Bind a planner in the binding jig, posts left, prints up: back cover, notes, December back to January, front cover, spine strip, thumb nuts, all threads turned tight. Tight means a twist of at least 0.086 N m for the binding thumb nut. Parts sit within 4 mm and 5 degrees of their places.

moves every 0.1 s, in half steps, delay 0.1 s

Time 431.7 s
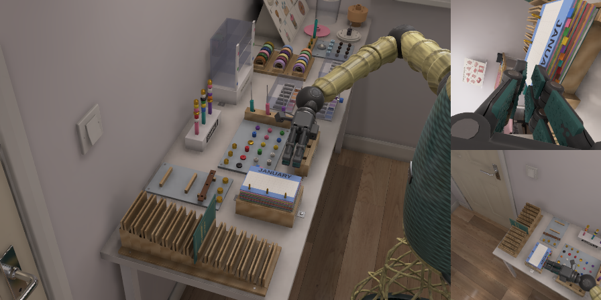C540 R550743533471525408503597526010e658722664

R479448480525476511500e425500494
R466464467525474513500
R453478455525474513500
R445484447525476511500
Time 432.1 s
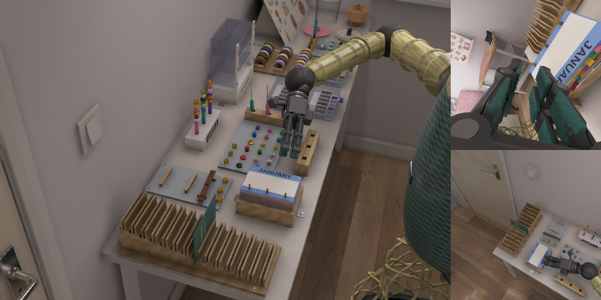C540 R545734528485541410488590543022e637724662

R443486445525476511500e365504462
R443488445525476513500e367500454
R445488447525476513500e372492448
R448488448525476513500e380482447
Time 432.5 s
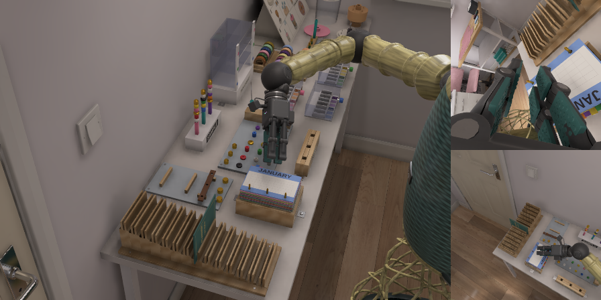C540 R533731517497556417472579555022e608724652

R448490450525476513500e387476445
R451492453525478513500e394472439
R454494457525478513500e403466440
R456494458525476513500e411460442
